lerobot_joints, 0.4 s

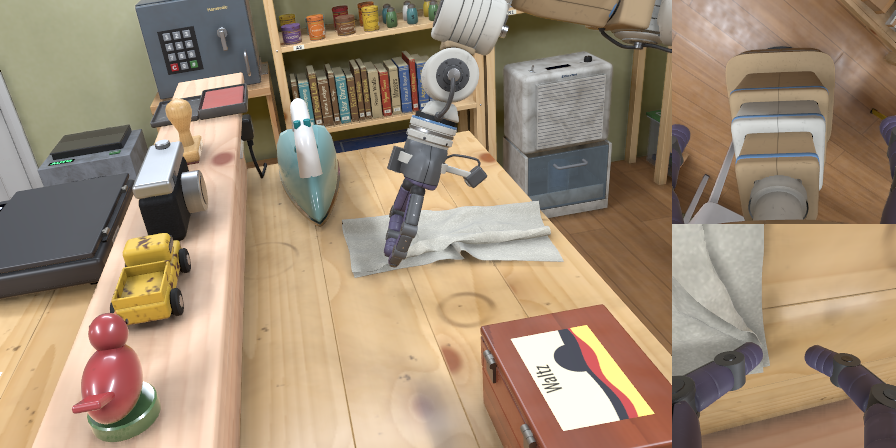R joints -62 146 60 74 -63 2 85, 599 -369 35, 47 -10 -87, 63 73 26, 28, tips 0 -23 146, 0 22 147. L joints 125 -13 -90 92 -81 31 -72, 283 -24 61, 0 0 -100, 0 -100 0, 126, tips 0 75 146, 0 -74 147. Torso joints 409. Camera 1129 125 474, -58 -66 -47, -69 71 -14
{"right_j1.pos": -61.7, "right_j2.pos": 146.2, "right_j3.pos": 60.3, "right_j4.pos": 73.8, "right_j5.pos": -62.7, "right_j6.pos": 1.5, "right_j7.pos": 84.7, "right_grip.pos": 23, "right_thumb_x.pos": 0.0, "right_thumb_y.pos": -22.9, "right_thumb_z.pos": 146.3, "right_index_x.pos": 0.0, "right_index_y.pos": 22.2, "right_index_z.pos": 146.6, "left_j1.pos": 125.5, "left_j2.pos": -13.0, "left_j3.pos": -90.0, "left_j4.pos": 92.1, "left_j5.pos": -80.6, "left_j6.pos": 31.3, "left_j7.pos": -72.2, "left_grip.pos": 100, "left_thumb_x.pos": 0.0, "left_thumb_y.pos": 74.6, "left_thumb_z.pos": 146.0, "left_index_x.pos": 0.0, "left_index_y.pos": -74.0, "left_index_z.pos": 146.6, "t1.pos": 409.2}

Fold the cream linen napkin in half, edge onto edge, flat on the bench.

{"right_j1.pos": -57.9, "right_j2.pos": 144.8, "right_j3.pos": 60.8, "right_j4.pos": 72.7, "right_j5.pos": -65.6, "right_j6.pos": 7.0, "right_j7.pos": 70.8, "right_grip.pos": 13, "right_thumb_x.pos": 0.0, "right_thumb_y.pos": -15.7, "right_thumb_z.pos": 146.3, "right_index_x.pos": 0.0, "right_index_y.pos": 17.1, "right_index_z.pos": 146.6, "left_j1.pos": 125.6, "left_j2.pos": -13.0, "left_j3.pos": -89.9, "left_j4.pos": 92.0, "left_j5.pos": -80.6, "left_j6.pos": 31.4, "left_j7.pos": -72.2, "left_grip.pos": 100, "left_thumb_x.pos": 0.0, "left_thumb_y.pos": 74.6, "left_thumb_z.pos": 146.0, "left_index_x.pos": 0.0, "left_index_y.pos": -74.0, "left_index_z.pos": 146.6, "t1.pos": 408.4}
